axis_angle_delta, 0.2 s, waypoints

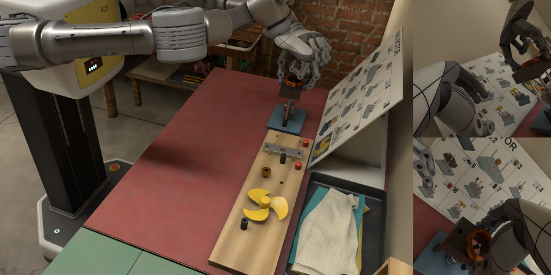R 662 164 142, -1 -10 -100, 100 -1 -1, 51, tips 13 17 134, 26 84 135, 7 84 135, -11 47 60. L 690 326 119, 45 -58 -69, -54 43 -72, 39, tips 14 -23 134, 25 -79 136, 7 -79 135, -11 -80 132. Base. Camera 785 -778 677, -30 72 -63, 92 39 1

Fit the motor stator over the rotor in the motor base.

right position: -0.1 0.0 -0.2; gripper: 3.7; thumb: 0.6 4.9 -1.8; index: -0.3 -2.6 -0.6; middle: -0.1 -2.6 -0.8; ring: 0.0 0.0 0.0
left position: 0.0 0.0 0.0; thumb: 0.0 0.0 0.0; middle: 0.0 0.0 0.0
base: 0.0 0.0 0.0
